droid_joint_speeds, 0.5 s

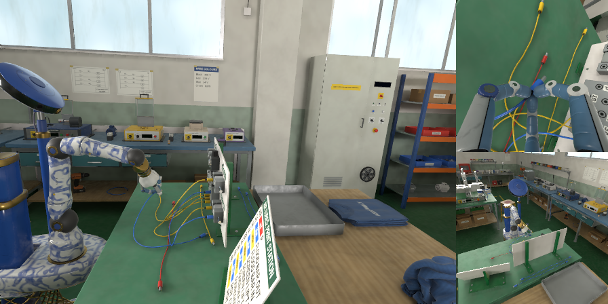R joints 7 -4 -3 104 34 71 -21, 465 66 117, 28 50 -82, 95 -4 29, 6, tips 0 -10 132, 11 6 130, -9 6 132. Torso joints 297. Base. Camera 627 -1219 647, 13 96 -24, 99 -12 4

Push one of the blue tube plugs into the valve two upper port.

[0.08, 0.06, -0.05, -0.61, -0.10, 0.07, 0.72, 1.00, 0.000, 0.000, 0.000, 0.000, 0.000, 0.000, 0.000, 0.000, 0.000, 0.000, 0.000, 0.000, 0.000]
